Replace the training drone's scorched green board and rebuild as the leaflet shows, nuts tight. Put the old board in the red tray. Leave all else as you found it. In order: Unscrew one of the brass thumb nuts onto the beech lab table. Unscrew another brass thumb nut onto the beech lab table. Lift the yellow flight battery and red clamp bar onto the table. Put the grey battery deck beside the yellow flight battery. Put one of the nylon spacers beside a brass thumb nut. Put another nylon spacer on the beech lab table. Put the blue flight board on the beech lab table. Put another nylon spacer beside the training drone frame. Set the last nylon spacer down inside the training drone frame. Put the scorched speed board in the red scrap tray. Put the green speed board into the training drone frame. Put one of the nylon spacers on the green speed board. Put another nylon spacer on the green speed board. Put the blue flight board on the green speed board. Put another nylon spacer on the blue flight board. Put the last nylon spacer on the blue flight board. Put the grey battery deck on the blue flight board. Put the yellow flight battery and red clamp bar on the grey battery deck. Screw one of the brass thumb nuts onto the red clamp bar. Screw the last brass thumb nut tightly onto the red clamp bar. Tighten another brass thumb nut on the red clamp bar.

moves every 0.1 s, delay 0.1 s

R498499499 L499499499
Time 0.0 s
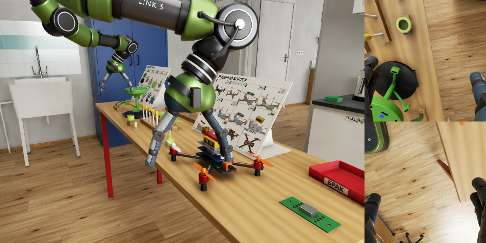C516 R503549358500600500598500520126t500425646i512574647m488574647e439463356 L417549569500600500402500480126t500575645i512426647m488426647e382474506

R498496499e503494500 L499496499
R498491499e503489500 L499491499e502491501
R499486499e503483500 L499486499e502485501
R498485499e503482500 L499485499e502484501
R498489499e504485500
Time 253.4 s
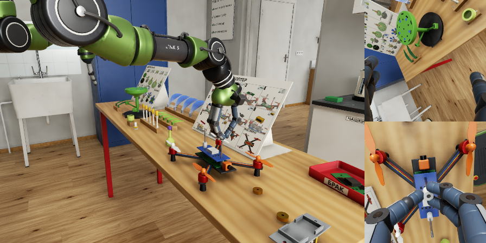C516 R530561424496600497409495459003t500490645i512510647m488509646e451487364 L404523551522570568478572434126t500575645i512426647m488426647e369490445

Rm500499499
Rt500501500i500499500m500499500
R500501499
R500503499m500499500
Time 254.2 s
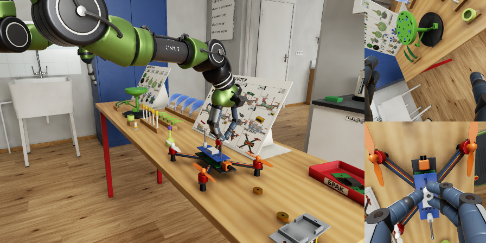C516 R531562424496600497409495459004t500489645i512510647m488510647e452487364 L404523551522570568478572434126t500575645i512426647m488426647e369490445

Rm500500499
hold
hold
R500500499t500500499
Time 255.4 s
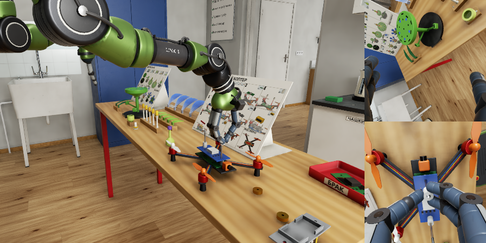C516 R530565424496600497409495459003t500490645i512510646m488510646e452487364 L404523551522570568478572434126t500575645i512426647m488426647e369490445

R500525499t500501500m500499500
R499522499i500499500
R499518499
R499513499t500501500
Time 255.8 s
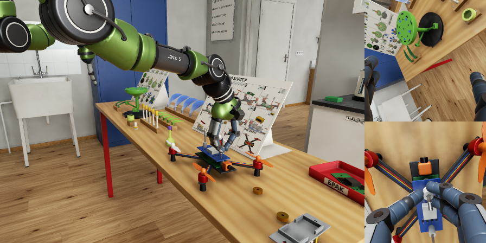C516 R531573424496600497409495459003t500489645i512510647m488510647e454486366 L404523551522570568478572434126t500575645i512426647m488426647e369490445

hold
hold
hold
R500500499
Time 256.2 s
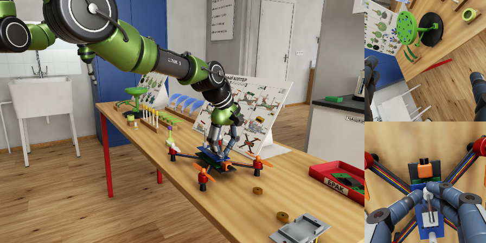C516 R530575424496600497409495459004t500489646i512510647m488510647e455486367 L404523551522570568478572434126t500575645i512426647m488426647e369490445

hold
hold
Rt500500499i500500499m500500499
Rt500494500i500506500m500506500
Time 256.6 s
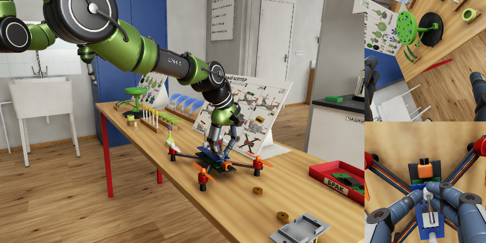C516 R531575424496600497409495459003t500489646i512510647m488510647e455486367 L404523551522570568478572434126t500575645i512426647m488426647e369490445

Rt500483501i500517501m500517501
Rt500477500i500523500m500523500
Rt500481500i500519500m500519500
hold
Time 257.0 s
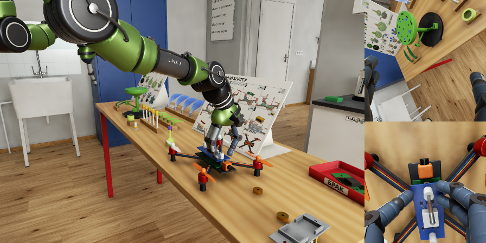C516 R531576424496600497409495459039t500471646i512527647m488527647e455486367 L404523551522570568478572434126t500575645i512426647m488426647e369490445

hold
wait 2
R499498499m500501500
R499495499
R499489499
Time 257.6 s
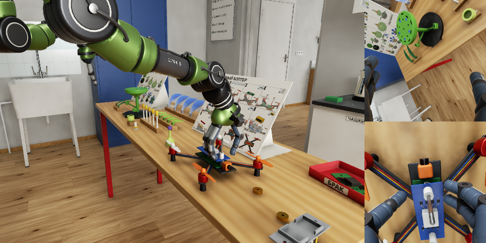C516 R531575424496600497409495459053t500464646i512534647m488534647e455486367 L404523551522570568478572434126t500575645i512426647m488426647e369490445

R499481499
R500470499
R500460499
R500457499
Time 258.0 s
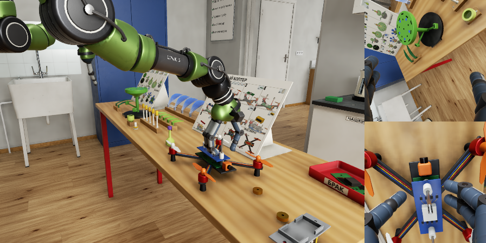C516 R531570424496600497409496459054t500464646i512534647m488535647e453487365 L404523551522570568478572434126t500575645i512426647m488426647e369490445

R499459498
R501468492500504500500
R503479484500508500500
R506489473500514500500
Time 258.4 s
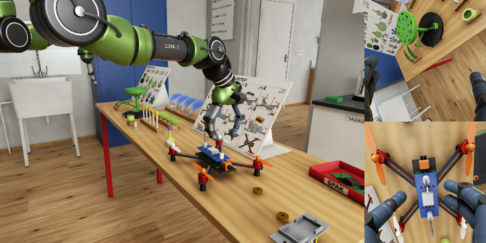C516 R531559423496600498408496460054t500464646i512534647m488535647e451487363 L404523551522570568478572434126t500575645i512426647m488426647e369490445

R508496464500518500500
R510502457500522500500
R511505452500524499500
R511507450500525499500
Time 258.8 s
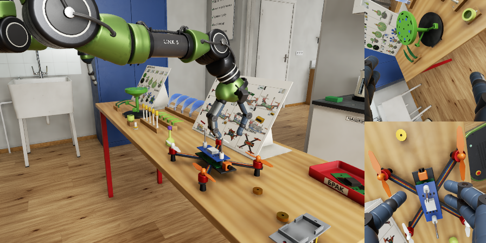C516 R533557415496600498403496475054t500464646i512534647m488535647e449488360 L404523551522570568478572434126t500575645i512426647m488426647e369490445

R511509449500526499500
R511510448500526499500
R512511448500526499500
R512512448499526499500
